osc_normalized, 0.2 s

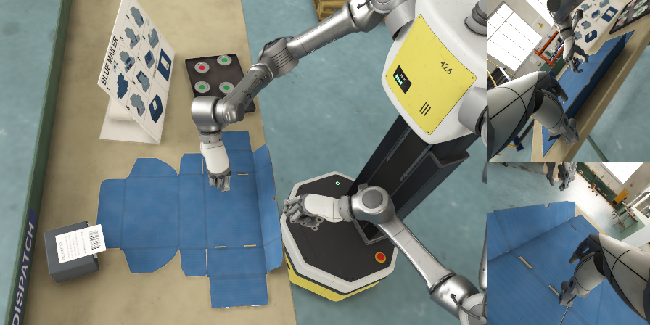R 599 -98 32, 0 0 -100, 7 100 0, 27, tips 15 21 122, 17 80 124, 7 47 80, -11 44 71. L 455 122 89, 34 -3 -94, -74 61 -29, 27, tips 15 -20 122, 17 -81 123, 6 -47 80, -11 -43 72. Base. Camera 890 476 1141, -29 -46 -84, -92 38 11

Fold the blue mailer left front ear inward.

[0.000, -0.016, -0.002, 0.004, -0.001, 0.000, 0.49, 0.000, 0.000, 0.000, 0.000, 0.000, 0.000, 0.000, 0.000, 0.000, 0.000, 0.000, 0.000, -0.002, -0.015, 0.003, 0.005, 0.000, 0.000, 0.47, 0.000, 0.000, 0.000, 0.000, 0.000, 0.000, 0.000, 0.000, 0.000, 0.000, 0.000, 0.000, 0.010, 0.087, -0.030]
